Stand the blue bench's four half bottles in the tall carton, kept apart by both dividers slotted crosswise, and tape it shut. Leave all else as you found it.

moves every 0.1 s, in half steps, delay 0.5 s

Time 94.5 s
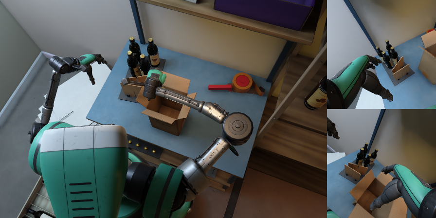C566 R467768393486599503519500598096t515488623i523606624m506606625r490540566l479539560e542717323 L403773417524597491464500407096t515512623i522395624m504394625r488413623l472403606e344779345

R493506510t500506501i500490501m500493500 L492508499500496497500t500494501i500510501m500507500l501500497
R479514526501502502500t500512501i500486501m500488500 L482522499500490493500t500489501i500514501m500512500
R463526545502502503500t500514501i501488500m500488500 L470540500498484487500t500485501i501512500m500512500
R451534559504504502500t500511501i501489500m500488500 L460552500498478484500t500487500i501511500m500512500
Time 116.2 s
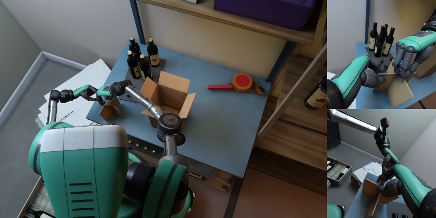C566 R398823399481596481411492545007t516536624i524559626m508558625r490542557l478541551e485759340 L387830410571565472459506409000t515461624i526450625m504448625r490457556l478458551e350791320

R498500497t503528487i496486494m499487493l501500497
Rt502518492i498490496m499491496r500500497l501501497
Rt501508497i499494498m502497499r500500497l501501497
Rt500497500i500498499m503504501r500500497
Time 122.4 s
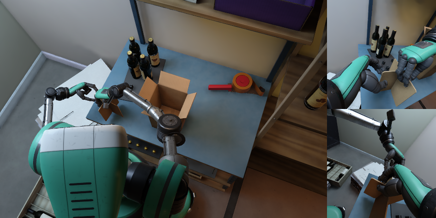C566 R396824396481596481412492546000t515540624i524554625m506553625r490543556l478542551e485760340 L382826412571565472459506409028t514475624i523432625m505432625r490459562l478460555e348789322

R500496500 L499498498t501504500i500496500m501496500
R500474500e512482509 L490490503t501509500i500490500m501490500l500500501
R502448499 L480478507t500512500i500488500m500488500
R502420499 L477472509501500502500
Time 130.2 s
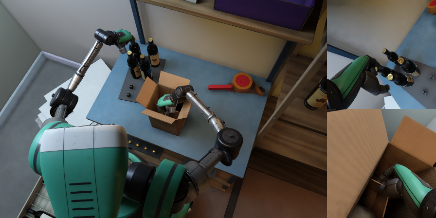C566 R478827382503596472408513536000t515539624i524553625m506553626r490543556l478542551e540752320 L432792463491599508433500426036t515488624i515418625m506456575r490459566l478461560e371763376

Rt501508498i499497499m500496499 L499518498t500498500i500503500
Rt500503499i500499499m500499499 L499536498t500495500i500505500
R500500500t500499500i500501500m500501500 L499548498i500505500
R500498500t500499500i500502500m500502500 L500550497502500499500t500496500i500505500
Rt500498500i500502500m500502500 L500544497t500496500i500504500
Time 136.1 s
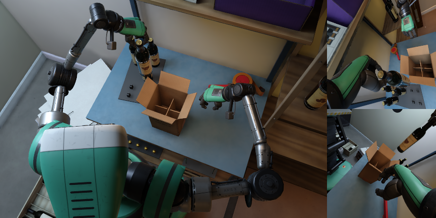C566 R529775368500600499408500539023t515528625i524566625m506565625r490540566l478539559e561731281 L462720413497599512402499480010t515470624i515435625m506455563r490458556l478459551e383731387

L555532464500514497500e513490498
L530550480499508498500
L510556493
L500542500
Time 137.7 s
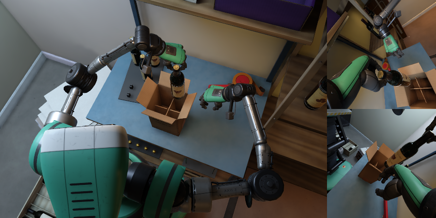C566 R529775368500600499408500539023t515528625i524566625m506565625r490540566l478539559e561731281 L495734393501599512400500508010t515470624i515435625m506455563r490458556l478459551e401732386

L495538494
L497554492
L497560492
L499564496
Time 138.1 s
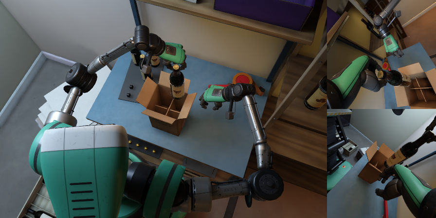C566 R529775368500600499408500539023t515528625i524566625m506565625r490540566l478539559e561731281 L495734393501599512400500508010t515470624i515435625m506455563r490458556l478459551e401732386

L501568502
L504570505
L502568506
L502556506
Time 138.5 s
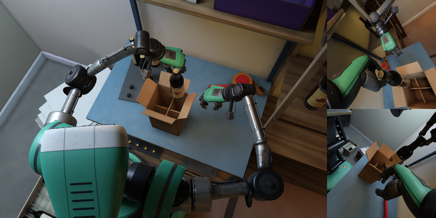C566 R529775368500600499408500539023t515528625i524566625m506565625r490540566l478539559e561731281 L494741392501599512400500508010t515470624i515435625m506455563r490458556l478459551e398737386

L502540503
L500518500
L499504498
hold
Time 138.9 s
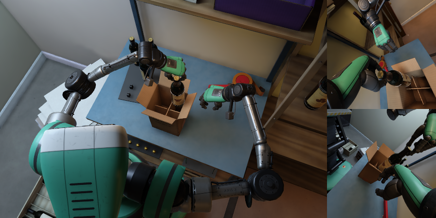C566 R529775368500600499408500539023t515528625i524566625m506565625r490540566l478539559e561731281 L495756392501599512400500508010t515470624i515435625m506455563r490458556l478459551e395745385

hold
hold
L500498500
L500502500
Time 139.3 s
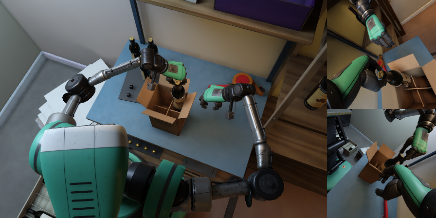C566 R529775368500600499408500539023t515528625i524566625m506565625r490540566l478539559e561731281 L495765393501599512400500508010t515470624i515435625m506455563r490458556l478459551e393750383

L500506500
L501506502
L501504502
L500506500
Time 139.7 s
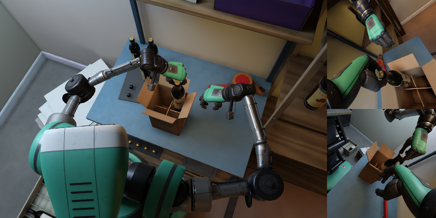C566 R529775368500600499408500539023t515528625i524566625m506565625r490540566l478539559e561731281 L495765393501599512400500508010t515470624i515435625m506455563r490458556l478459551e393750383

L500516500
L498530501
L497544500
L494554499
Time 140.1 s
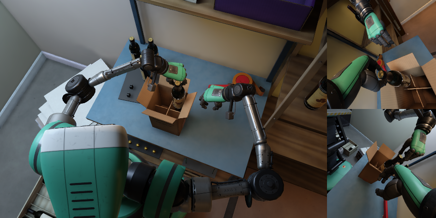C566 R529775368500600499408500539023t515528625i524566625m506565625r490540566l478539559e561731281 L495767394501599512400500508010t515470624i515435625m506455563r490458556l478459551e393751383

L494566499e481524492
L493576500
L493580500
L493578500
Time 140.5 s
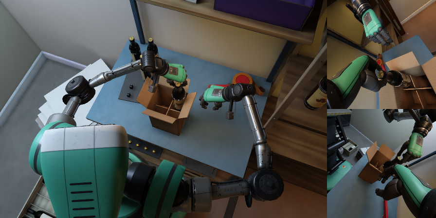C566 R529775368500600499408500539023t515528625i524566625m506565625r490540566l478539559e561731281 L495771394501599512400500508010t515470624i515435625m506455563r490458556l478459551e393752383

L494564499
L496546498
L499532498
L499526498
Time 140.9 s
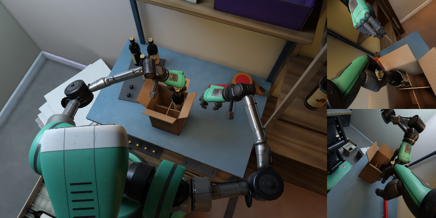C566 R529775368500600499408500539023t515528625i524566625m506565625r490540566l478539559e561731281 L494785394501599512400500508010t515470624i515435625m506455563r490458556l478459551e389758380

L499524498
L499520498
L499512498
hold
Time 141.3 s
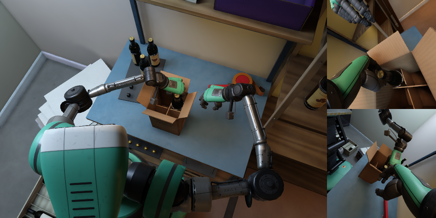C566 R529775368500600499408500539023t515528625i524566625m506565625r490540566l478539559e561731281 L493800394501599512400500508010t515470624i515435625m506455563r490458556l478459551e387764378

hold
L499502498t502482494i503518494
Lt501500500i500501500
Lt500501500i500499500
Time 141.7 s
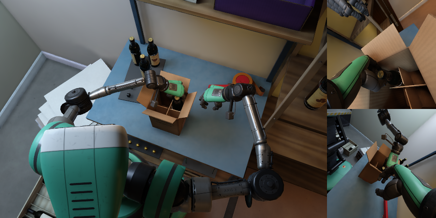C566 R529775368500600499408500539023t515528625i524566625m506565625r490540566l478539559e561731281 L493806394501599512400500508010t515470624i515435625m506455563r490458556l478459551e386766376

Lt500501500i500499500
Lt500501500i500498500
L499500498t500502500i500498500
Lt500503500i500496500
Li500498500
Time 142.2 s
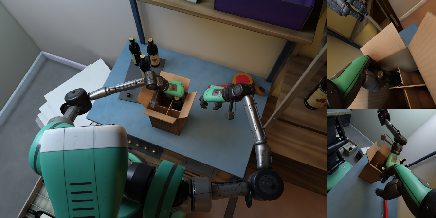C566 R529775368500600499408500539023t515528625i524566625m506565625r490540566l478539559e561731281 L493806394502599512400501508013t515472624i515433625m506455563r490458556l478459551e386766376

Lt501503500i501500500m500501505r500502503l501502502
Lm500501506r500502506l501502505
Li500501500m500500506
Lm500500506r500500503
L499494498m500500502r500500502l500500502
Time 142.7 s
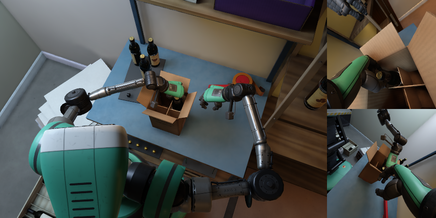C566 R529775368500600499408500539023t515528625i524566625m506565625r490540566l478539559e561731281 L493806394501599512400500508017t514474624i515430625m506455563r490458556l478459551e386766376

L496486498m500500502r500500502l500500502
L496468498m500500502r500500502
L499448498r500500502l501500502
L500428500r500500502
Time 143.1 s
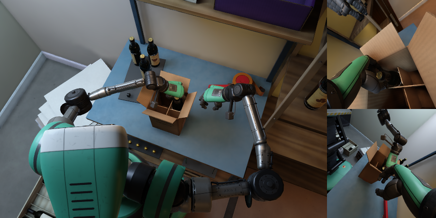C566 R529775368500600499408500539023t515528625i524566625m506565625r490540566l478539559e561731281 L493806394501599512400500508019t515477624i515430625m506456569r490460561l479461555e386766376

L500410500m500500501r500500502
L494404509500496500500l500500501
L483406525500490500500
L467430549500480500500t500506500i500494500e483462518
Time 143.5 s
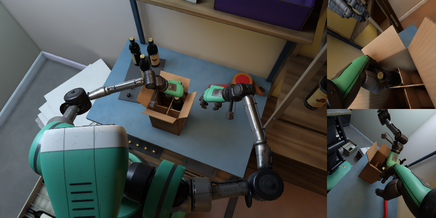C566 R529775368500600499408500539023t515528625i524566625m506565625r490540566l478539559e561731281 L493803394501599512400500508019t515477624i515429625m507456572r490460564l478461557e386765377

L451462571500472500500t500511500i500489500
L442488586498466501500
L437498589498464501500
L440502590501464502500
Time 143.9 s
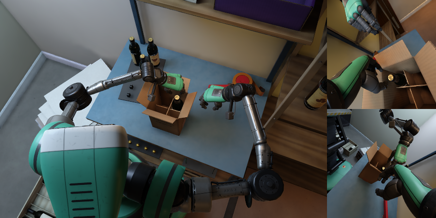C566 R529775368500600499408500539023t515528625i524566625m506565625r490540566l478539559e561731281 L492786394502599512400501507019t515477624i515429625m507456574r490460566l479461559e387759380

L441502589501464502500
L441502589500462500500
L438500588500462500500
L438500588500464500500
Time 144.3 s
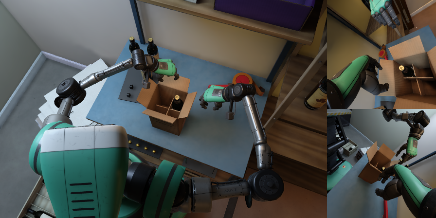C566 R529775368500600499408500539023t515528625i524566625m506565625r490540566l478539559e561731281 L483776407499599512401501489033t515486624i515420625m507456574r490460566l478461560e381754382

L440500590501464502500
L440506590501464502500
L442512586500464500500
L450530574502470499500
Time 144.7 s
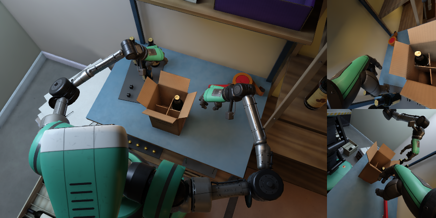C566 R529775368500600499408500539023t515528625i524566625m506565625r490540566l478539559e561731281 L471777426496599511407500463036t515488624i515419625m507456574r490460566l478461560e375753382

L463556555503478500500e498508497
L477570532501486502500e498514494
L490560513
L500538503
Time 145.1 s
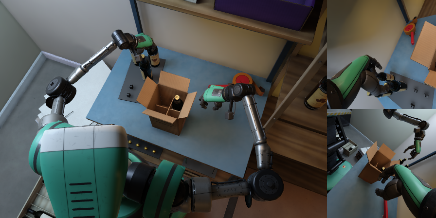C566 R529775368500600499408500539023t515528625i524566625m506565625r490540566l478539559e561731281 L457778445493599509420499440036t515488624i515419625m507456574r490460566l478461560e372751382

L502516499
hold
hold
hold
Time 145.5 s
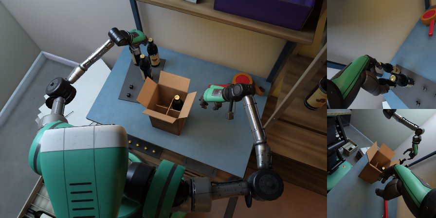C566 R529775368500600499408500539023t515528625i524566625m506565625r490540566l478539559e561731281 L449787457491599508432500427036t515488624i515419625m507456574r490460566l478461560e372752382

L500516497t500494500i500505500
L501536494
L501548494i500505500
L499548496502500499500t500496500i500504500
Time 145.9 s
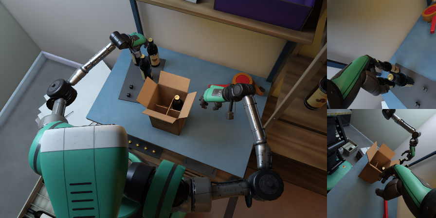C566 R529775368500600499408500539023t515528625i524566625m506565625r490540566l478539559e561731281 L449792457491599508432500427036t515488624i515419625m507456574r490460566l478461560e372754381

L499544496i500504500
L499536496t501486498i502515497m500500498r500500498l500500498
L500520497t500501500i500502500m500500501r501500500l501500500
Lt500502500i500497500r500500501
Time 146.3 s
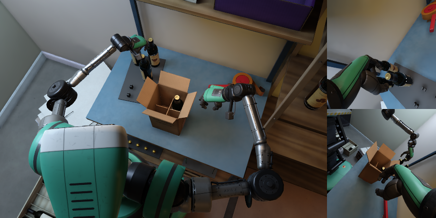C566 R529775368500600499408500539023t515528625i524566625m506565625r490540566l478539559e561731281 L449797457491599508432500427029t515483624i515423625m507456574r490460566l478461560e372755381

Lt499505501i499493501r500500501l500500501
Lt500497500i500498500
Lt500495500i500499500
Lt500495500
